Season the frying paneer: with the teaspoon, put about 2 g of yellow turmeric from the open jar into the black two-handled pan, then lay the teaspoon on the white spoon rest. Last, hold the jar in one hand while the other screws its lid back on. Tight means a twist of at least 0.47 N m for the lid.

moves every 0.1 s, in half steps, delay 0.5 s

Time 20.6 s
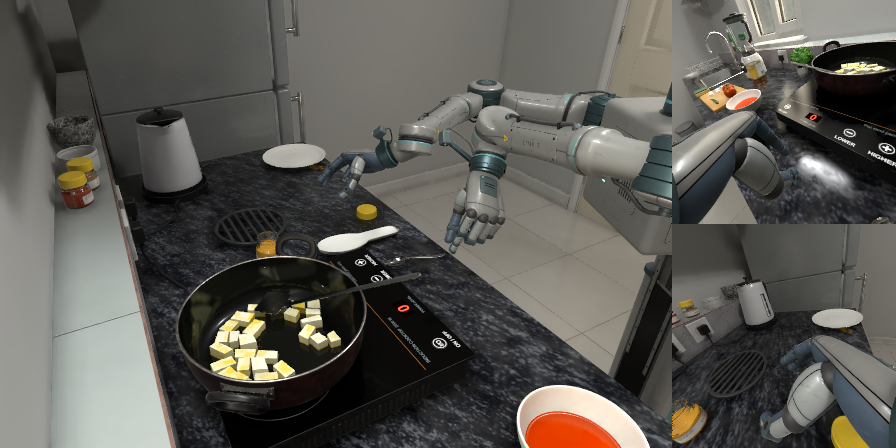C531 R493627507434563459447500585072t515504622i524591622m506591623r492531578l482532570e598596567 L549625438460592496494502600005t515470622i515435623m507464587r491469578l481468570e602568389

L487526538500490504500
L493514524502494502500
L496506510
hold
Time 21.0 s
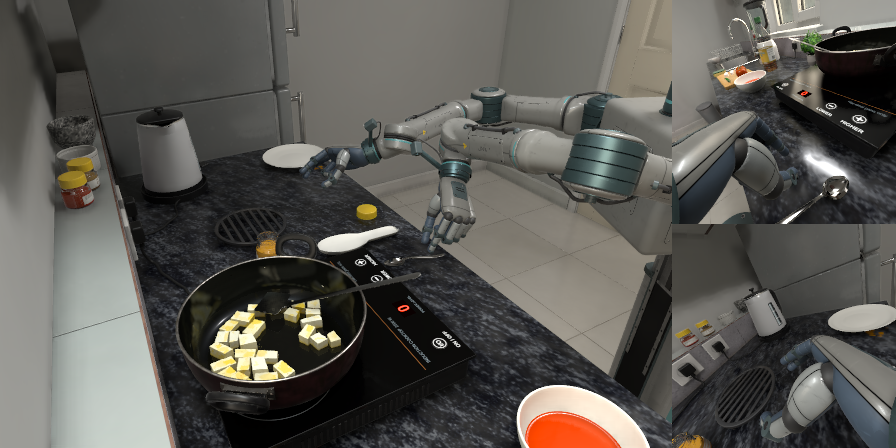C531 R485626516431550448440500580072t515504622i524591622m506591623r492531578l482532571e602601572 L543635453459591490478501598005t515470622i515435623m507464587r491469578l481468570e593573406

hold
hold
L498504500
L498508500
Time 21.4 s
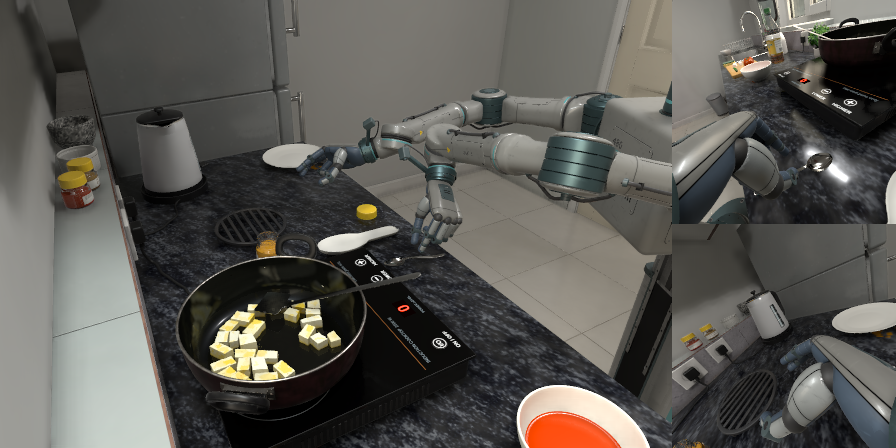C531 R483626517431547445438500579072t515504622i524591622m506591623r492531578l482532571e603602573 L541640461459590487470500596005t515470622i515435623m507464587r491469578l481468570e590578418

L500514500
L500520502
L498524502
L498524500
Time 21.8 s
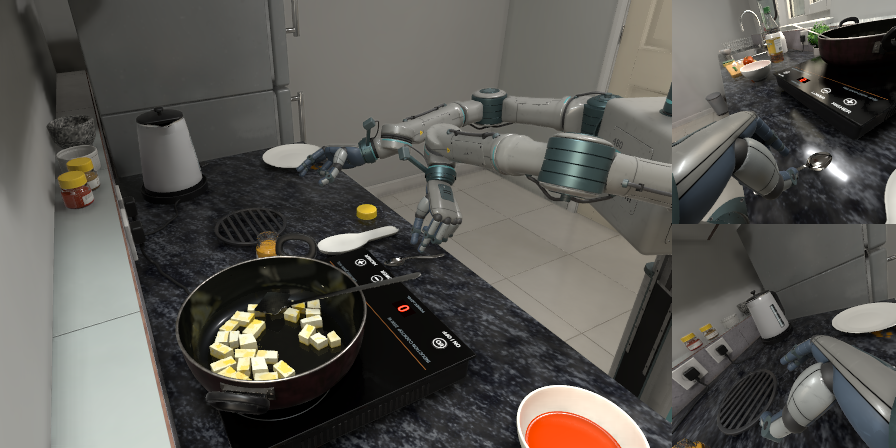C531 R483626517431547445438500579072t515504622i524591622m506591623r492531578l482532571e603602573 L540640461458590487471500596005t515470622i515435623m507464587r491469578l481468570e590578418

L500522500500502500500
L500516500
L500512500
L500510500
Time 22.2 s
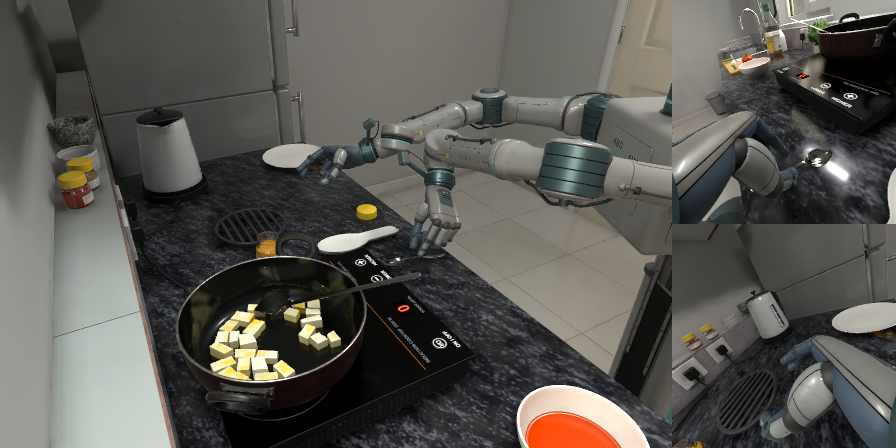C531 R483626517431547445438500579072t515504622i524591622m506591623r492531578l482532571e603602573 L540643461458590487471500596005t515470622i515435623m507464587r491469578l481468570e589580418

L500506500
hold
R498502500 L498506498
Lt499501500
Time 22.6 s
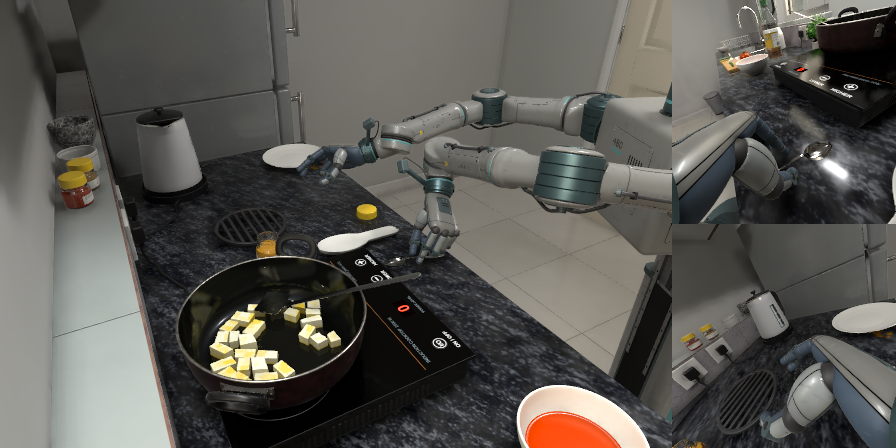C531 R483626517431547445438500579072t515504622i524591622m506591623r492531578l482532571e603602573 L540647461458590488472500596005t515470622i515435623m507464587r491469578l481468570e589583418

hold
Lt499502500
hold
L498502498t499502501
L498498498t499497501i500503500
hold
L500500500t500495500i500503499
Lt500495500i501504499
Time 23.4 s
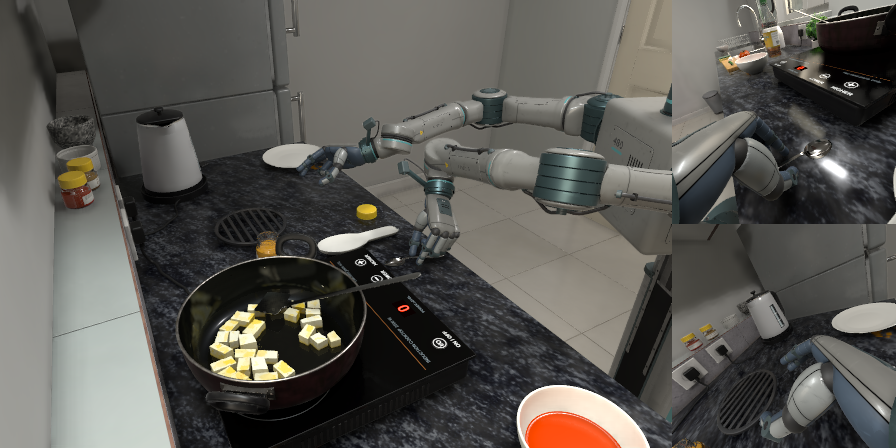C531 R484626517431547445438500579072t515504622i524591622m506591623r492531578l482532571e603602573 L540648461458590488472499596005t516470621i515435623m507464587r491469578l481468570e588584418

Lt500495500
Lt500496500i500496501
Lt500495500i499495501
Lt499495500i499496501
Lt500495500i500501500
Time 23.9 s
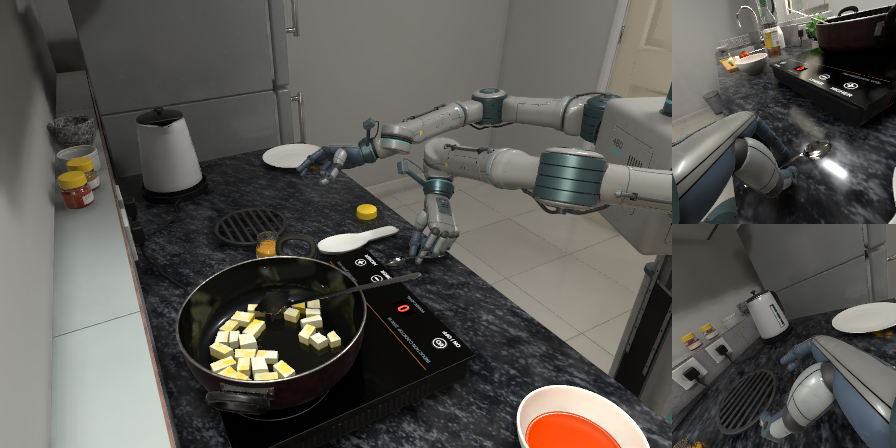C531 R483626517431547445438500579072t515504622i524591622m506591623r492531578l482532571e603602573 L540648461458590488472500596001t515467622i516438622m507464587r491469578l481468570e588584418

Lt499494499
Li500504500m500500499
Li500505499
Lt499496499
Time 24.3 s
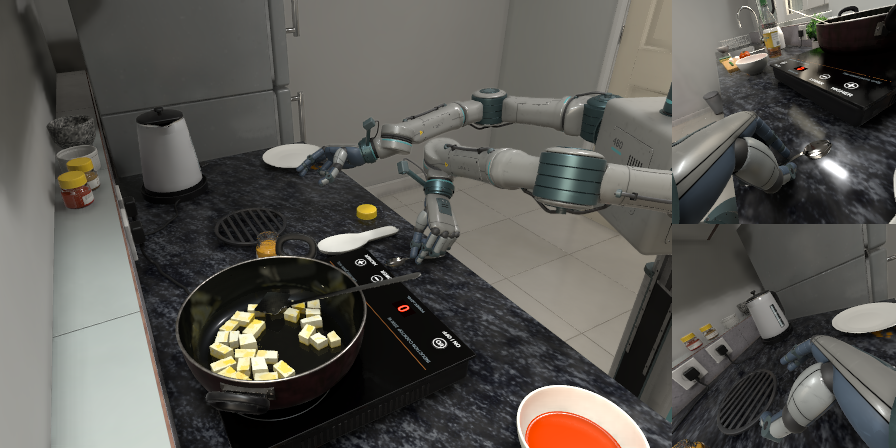C531 R483626517431547445438500579072t515504622i524591622m506591623r492531578l482532571e603602573 L540648461458590488472500596000t516462622i516437622m507464587r491469578l481468570e588584418

Li501504499
Lt499497498i500501500
Lt500492496i501505499m500502498r500500498l501500499
Lt500489495i501507498m500502496r500501496l502501496
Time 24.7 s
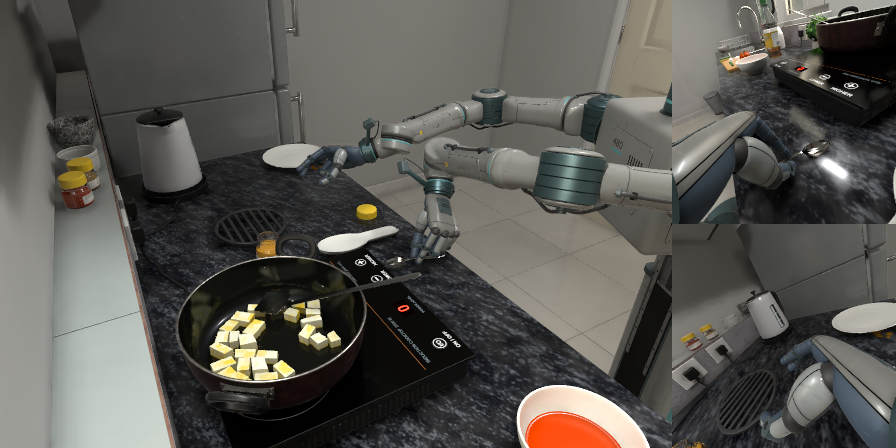C531 R483626517431547445438500579072t515504622i524591622m506591623r492531578l482532571e603602573 L540648461458590488472500596000t516460623i516439622m506463587r491469578l481468570e588584418

Lt500491497m500502496
Lt499494498i500503499m500502496r500501496l502501496
Lm500502496r500501496l501500497
Lt500494498m500502496r500501496
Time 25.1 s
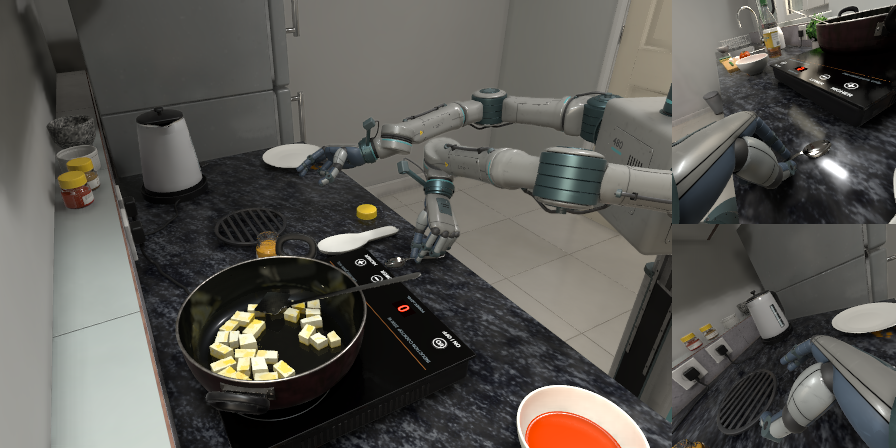C531 R483626517431547445438500579072t515504622i524591622m506591623r492531578l482532571e603602573 L540648461458590488472500596000t516460623i516441622m506463587r491469578l481468570e588584418

Lm500502496l500500498
hold
Lt500495498m500502496r500500498
hold
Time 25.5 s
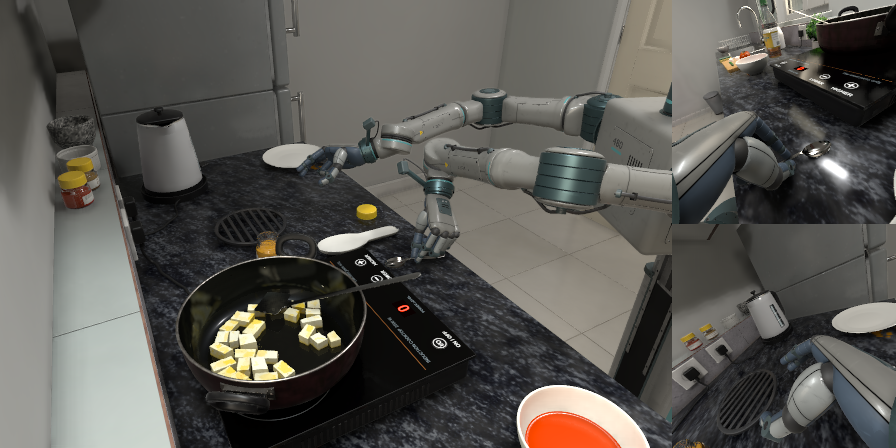C531 R483626517431547445438500579072t515504622i524591622m506591623r492531578l482532571e603602573 L540648461458590488472500596000t516459622i516442621m506464584r492470574l483469566e588584418

hold
L500496500
L500492500
L500486500
L500484500
L500486500
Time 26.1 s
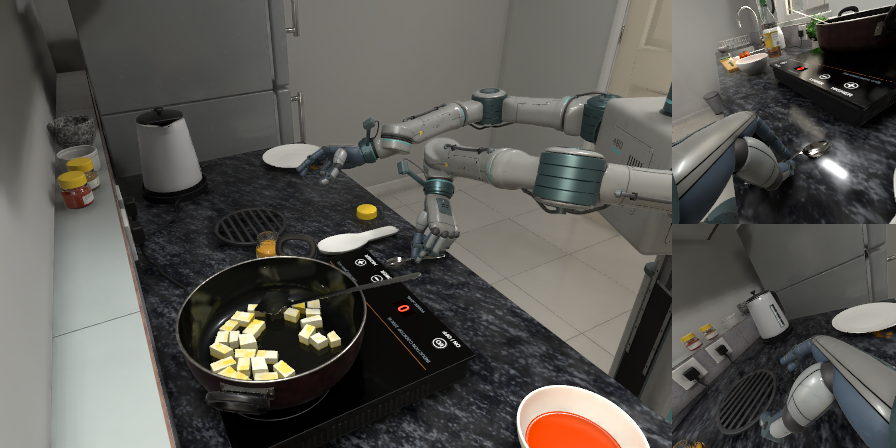C531 R483626517431547445438500579072t515504622i524591622m506591623r492531578l482532571e603602573 L540648461458590488472500596000t516459622i516441621m506465580r492471571l483469563e588584418

L500490500
L500494500
hold
hold
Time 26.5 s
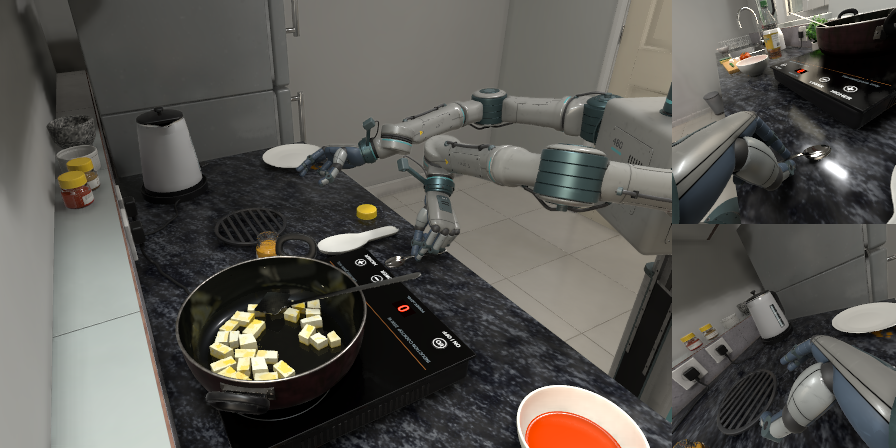C531 R483626517431547445438500579072t515504622i524591622m506591623r492531578l482532571e603602573 L540646461458590488472500596000t516459622i516441621m506465580r492471571l483469563e589583418

R500500498 L500496500
R498500496 L500492500
R496502492 L500484496498502500500
R496502488500498500500 L500474492496506498500
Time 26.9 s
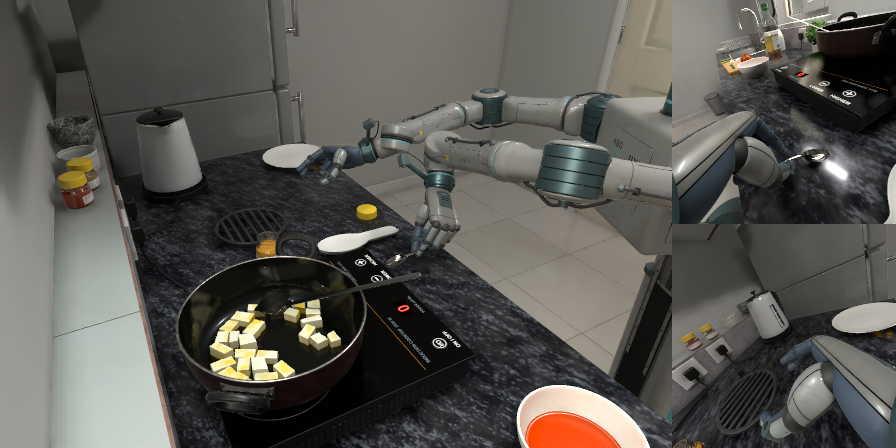C531 R483626517431547445438500579072t515504622i524591622m506591623r492531578l482532571e603602573 L540644461458590488472500596000t516459622i516441621m506465580r492471571l483469563e589581418

R496504482 L500462486494512494500
R494504480500496500500 L500454480494518492500
R494504478 L499450476492522490500
R494504478500498500500e492512486 L497448472490524488500
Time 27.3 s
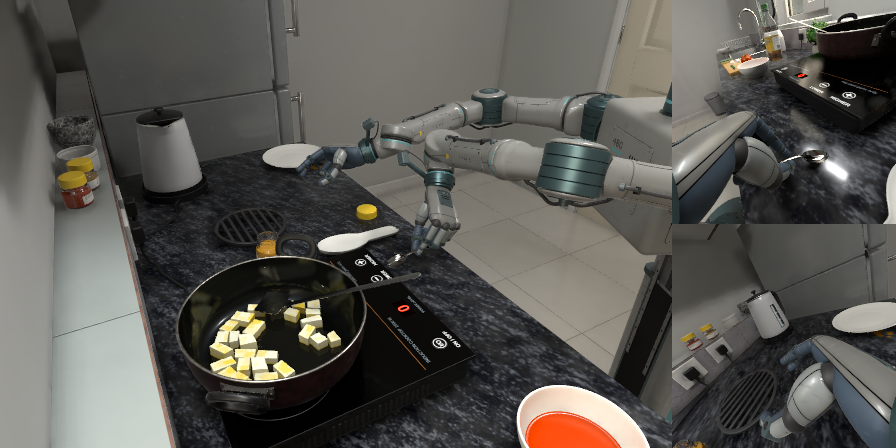C531 R483626517431547445438500579072t515504622i524591622m506591623r492531578l482532571e602602572 L540643461458590488472500596000t516459622i516441621m506465580r492471571l483469563e589580418

R491504474500496500500e490510484 L497446470488526486500t501494498i500504499m501501498r500500498
R489506474500496500500 L497444470488526486500i501505499m501501497
R489504470500496500500 L499446470488526488500t501493498i501506499m501501496r500500497l501500499
R489506466500496500500 L499444470488526488500t501492497i501507498m500501496r500500496l501500498
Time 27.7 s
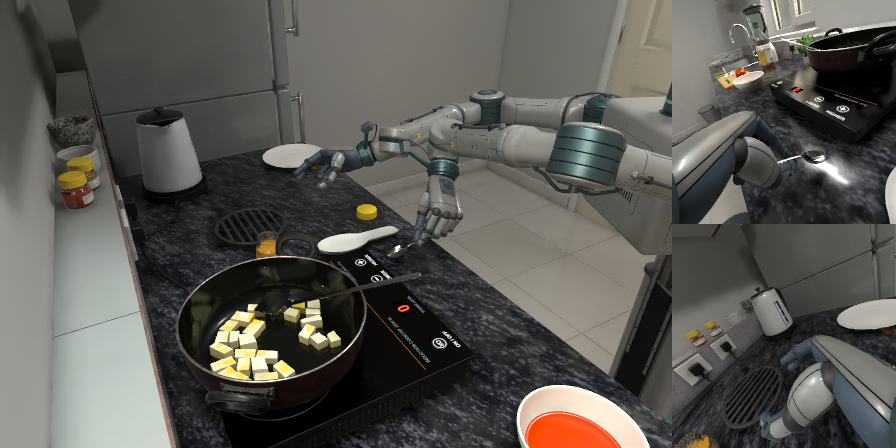C531 R482627513432547444437500577072t515504622i524591622m506591623r492531578l482532571e601603570 L540634458461591488482505598000t516459622i516441621m506465580r492471571l483469563e591574416

R487508462500494500500 L497446470488526486500t501491497i501508498m500501496l501500497
R485510456500494500500 L497446470488526486500m500501496r500501496l501500497
R481512448500492500500 L497446470488526488500m500501496r500500496
R479512440500492500500 L499446470490524488500t501491497i501508498m500501496r500500496l501500498
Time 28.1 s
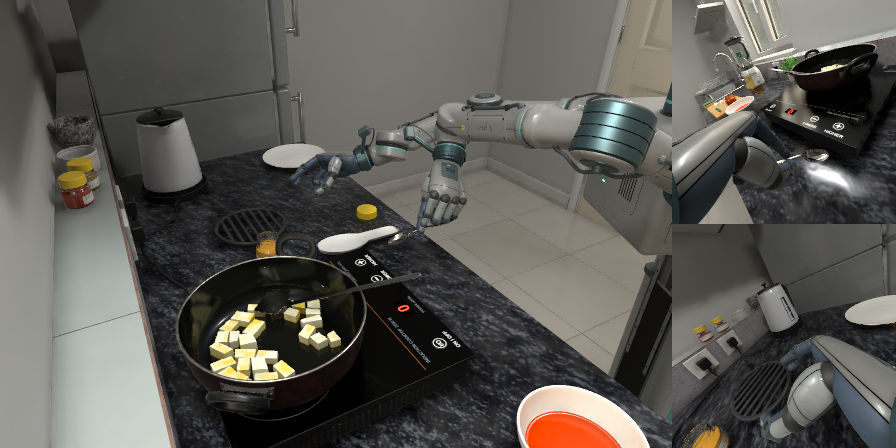C531 R480628506434547442434500575072t515504622i524591622m506591623r492531578l482532571e598604566 L540621450468594487505516599000t516459622i516441622m507466579r492471570l483469562e598562409

R476514428500490500500 L499446470490526488500t501490497m500501496
R474514423500490500500e477516432 L499446470488526488500
R474514427502490500500 L497446470488526486500t501490496m500501497
R479514436500492500500 L497448472490526486500
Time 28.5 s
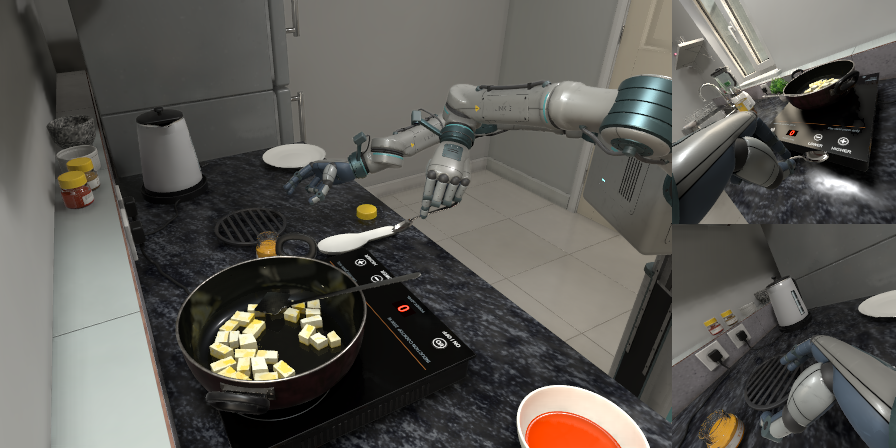C531 R476630497436547439431501572072t515504622i524591622m506591623r492531578l482532571e594605559 L540609444475595484526523594000t516458622i516443621m507466575r492471566l483469558e604554404

R485510454500494500500 L499454474490522490500
R491506472 L500462478492518492500
R496500488 L500474486494512494500
L500484492498508496500
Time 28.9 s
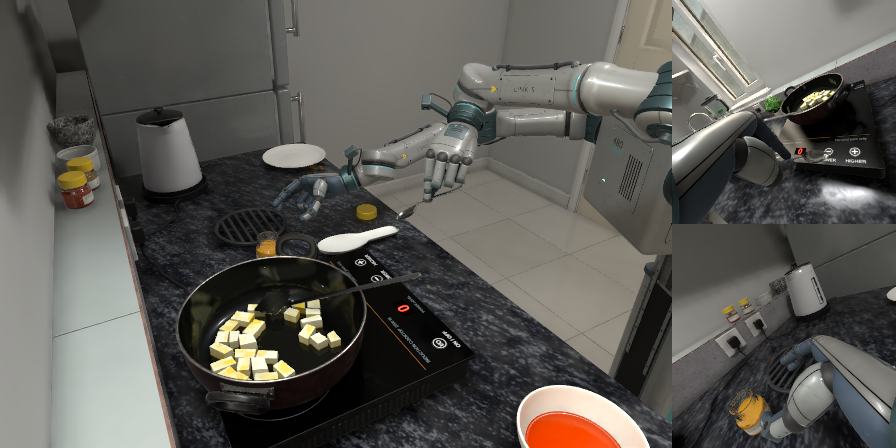C531 R472632483441547435426500567072t515504622i524591622m506591623r492531578l482532571e590606549 L540599438480596481543527586000t516458623i517443621m507467572r492471564l483469557e610549399

L500492498
hold
hold
hold
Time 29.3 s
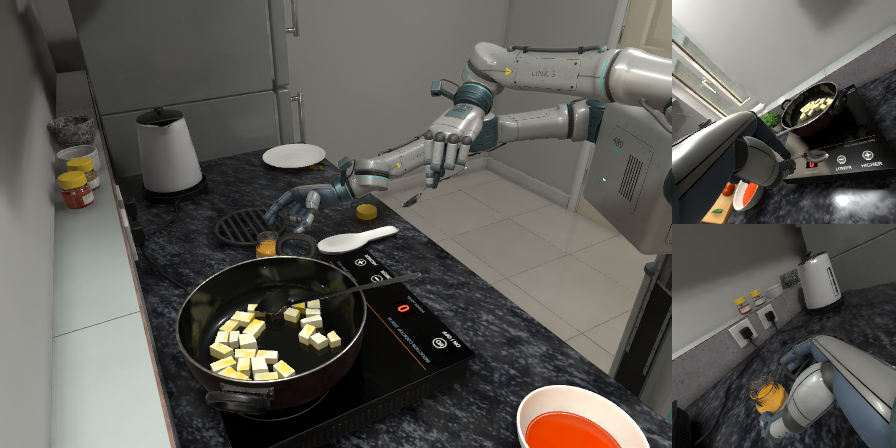C531 R469634474443547433423500564072t515504622i524591622m506591623r492531578l482532571e587607538 L540590433484596477558528576000t516458622i517443621m507467571r493471564l483469557e616546394

R498504498
R494508496
R490514490500498500500
R486518488
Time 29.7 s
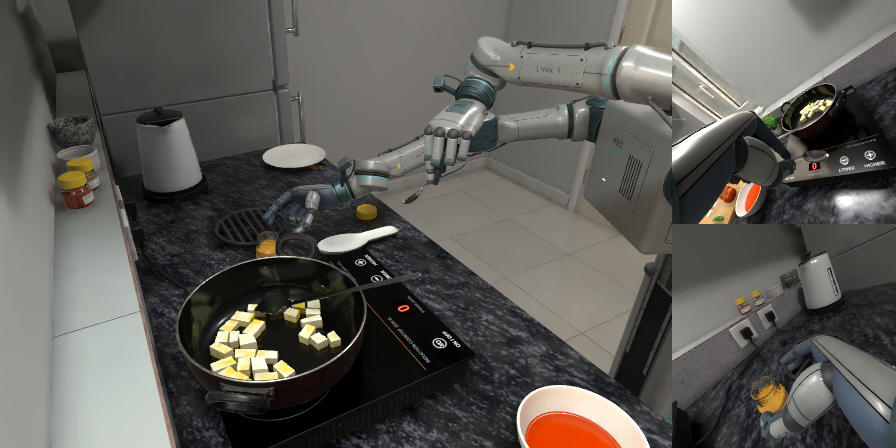C531 R469634474443547433424500565072t515504622i524591622m506591623r492531578l482532571e587607537 L540588432484596477561527575000t516458622i517443621m507467571r492471564l483469557e617546393

R484522484
R484524484
R486526482
R488522484
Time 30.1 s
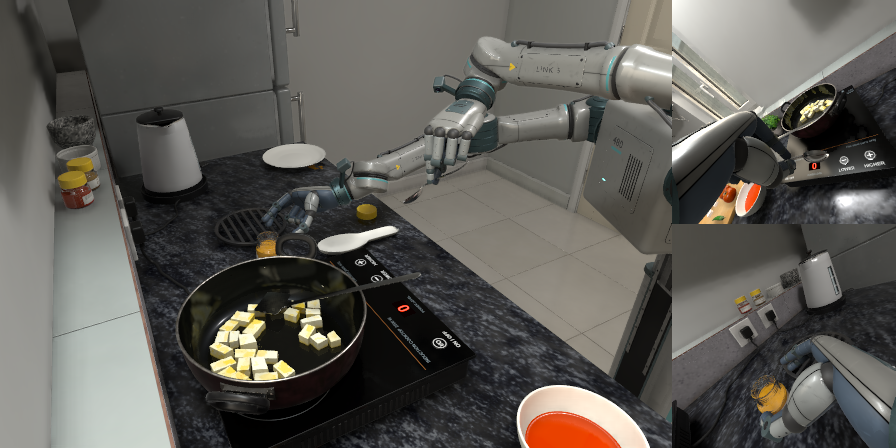C531 R468635473443547432423500564072t515504622i524591622m506591623r492531578l482532571e587607536 L540588432484596477560528575000t516458622i517443621m507467571r493471564l483469557e617546393

R490518488
R490514490
R494510494
R498506496
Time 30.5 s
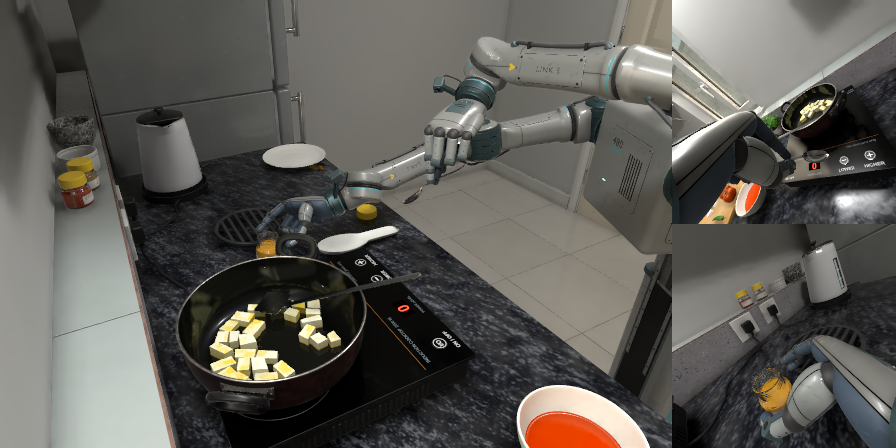C531 R464640470444547432423500564072t515504622i524591622m506591623r492531578l482532571e586609528 L540588432484596477560528575000t516458622i517443621m507467571r493471564l483469557e617546393

R498502500
hold
hold
Rt500503501i500490501m500495500
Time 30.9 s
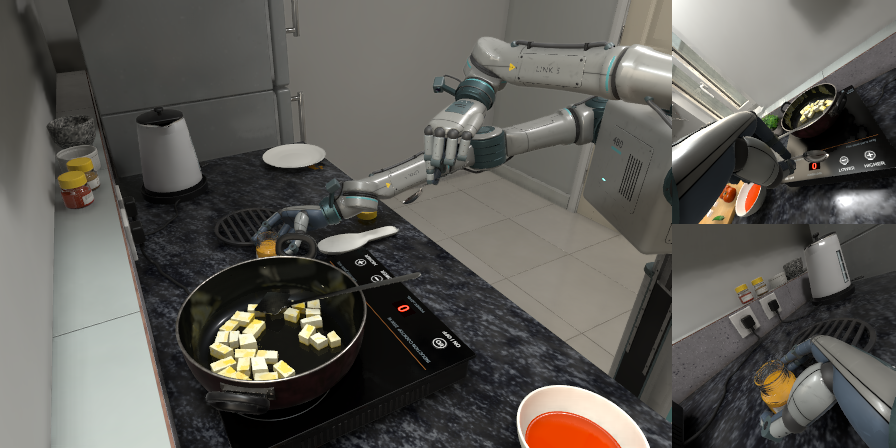C531 R462643467444547432423500564072t515504622i524591622m506591623r492531578l482532571e587610519 L540588432484596477560528575000t516458622i517443621m507467571r493471564l483469557e617546393

hold
R500500500m500495500
Rt500503500i500496500m500495500
Ri500497500m500495500
Rt500503500i500497500m500495500
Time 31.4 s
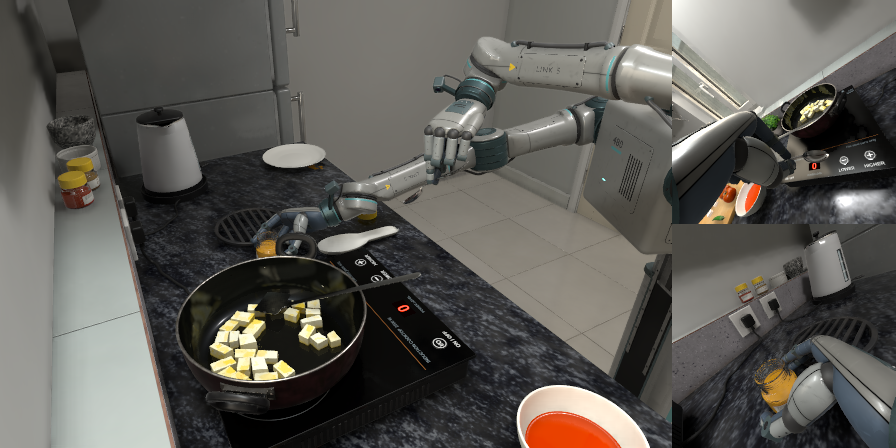C531 R462644467444547432423500564072t515504622i524591622m506591623r492531578l482532571e587611516 L540588432484596477560528575000t516458622i517443621m507467571r493471564l483469557e617546393

Rt499504500i500496500m500495500
Rt500505500m500495500
Rt500505500i500496500m500494500
Rt500500499i500499500m500494500
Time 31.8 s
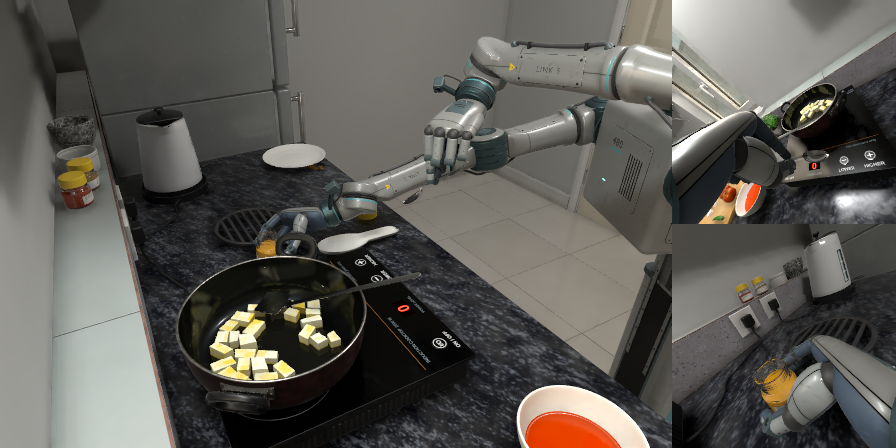C531 R462644467444547432423500564061t515507622i524581623m506585623r492531578l482532571e587611516 L540588432484596477560528575000t516458622i517443621m507467571r492471564l483469557e617546393

Rt500512498i499494499m500494498r500500498l501500499
Rt502526495i499488499m500489497r500499496l501499496
Rt503536490i498483497m499485495l502499496
Rm499484495r500499496l502499496
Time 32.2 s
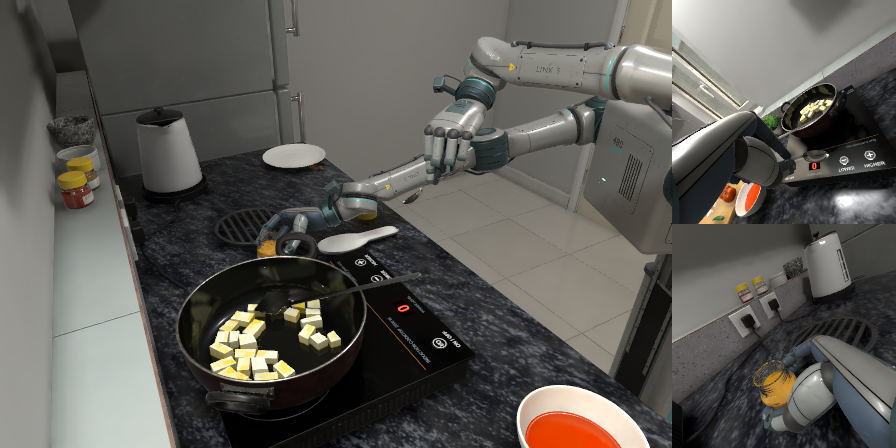C531 R462644467444547432423500564052t515511622i524578623m506579623r492531578l482532571e587611516 L540588432484596477560527575000t516458622i517443621m507467571r493471564l483469557e617546393

Rt503535490i498481497m499481495r500499496l502499496
Rm500481494r500499496l501499496
Rr500499496l501499496
Rr500499496l501499496
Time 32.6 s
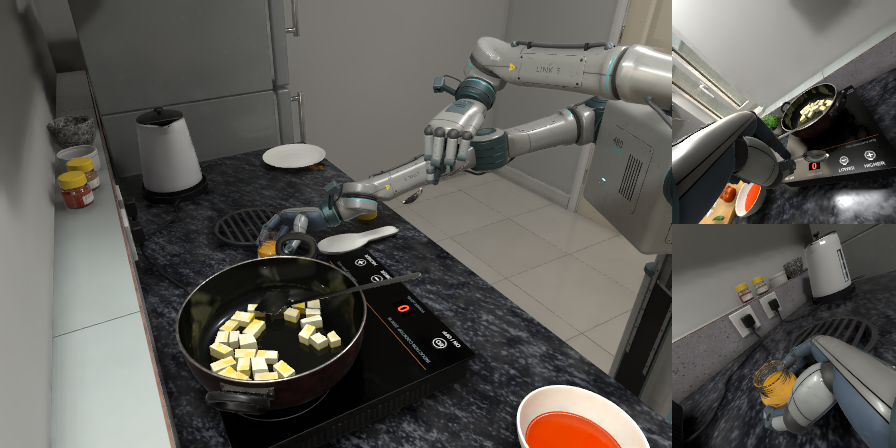C531 R462644467444547432423500564049t515513622i524576623m506577623r492531577l482532569e587611516 L540588432484596477560527575000t516458622i517443621m507467571r492471564l483469557e617546393

Rr500499496
Rr500499496l500500498
Rr500499496
hold
